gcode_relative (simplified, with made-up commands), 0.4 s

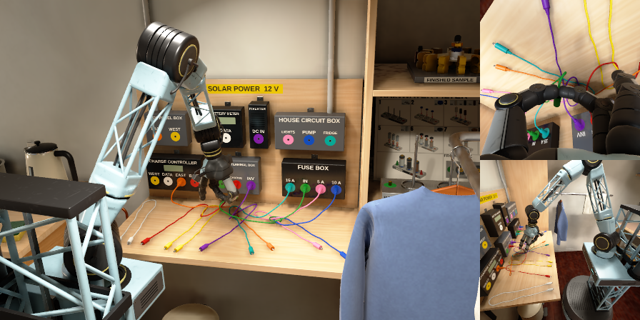R 623 -117 123, 14 -13 -98, 51 86 -4, 0, tips 0 -13 159, 30 101 173, 0 7 161, -30 102 173. Base. Camera -755 -720 836, 87 34 -35, 35 -94 -5

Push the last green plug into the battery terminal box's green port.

G91 G1 X34.0 Y45.4 Z-10.2 A-1.2 B-0.2 C25.9 S0.0
M100 (thumb) 0.0 -5.8 5.0
M100 (index) 0.0 2.1 -1.8
M100 (middle) 0.0 8.0 8.1
M100 (ring) 0.0 3.4 -2.3
